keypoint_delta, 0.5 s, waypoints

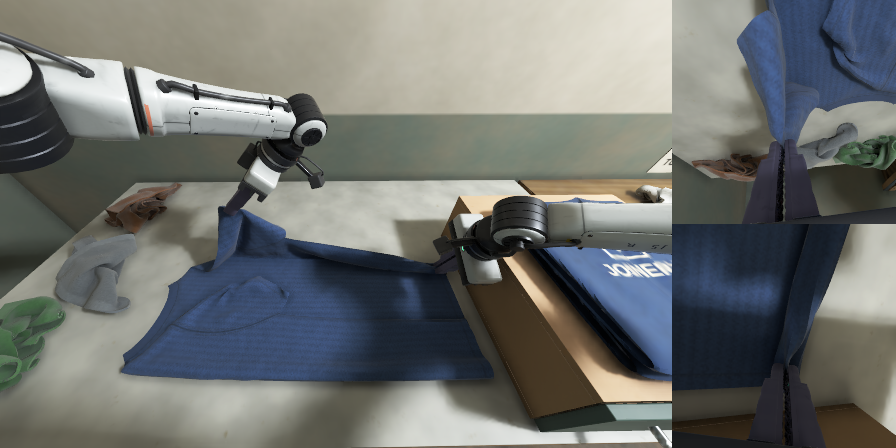R 259 456 331, 0 93 37, 0 -37 93, 4. L -229 311 387, -69 72 6, -3 5 -100, 4. Base. Head 0 43. Camera 1290, 0 68 73, 100 0 0

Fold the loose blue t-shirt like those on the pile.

R500500500500498504500501496 L500498504498499505498499496 B500500500 E499500
